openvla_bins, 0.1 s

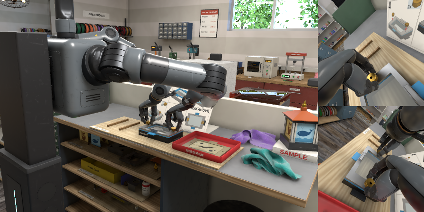R 73 104 1265, -3 97 24, -77 -17 61, 18, tips 17 30 123, 25 66 125, 6 63 124, -14 43 56. L -53 78 1359, -2 97 25, 73 19 -66, 18, tips 18 -29 123, 25 -63 125, 6 -63 124, -14 -43 57. Base. Camera 473, 2 -97 -24

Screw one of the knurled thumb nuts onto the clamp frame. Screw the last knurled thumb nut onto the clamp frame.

128 128 127 128 143 132 9 128 128 128 128 128 128 128 128 128 128 128 128 128 128 128 128 143 132 8 128 128 128 128 128 128 128 128 128 128 128 128 128 128 128
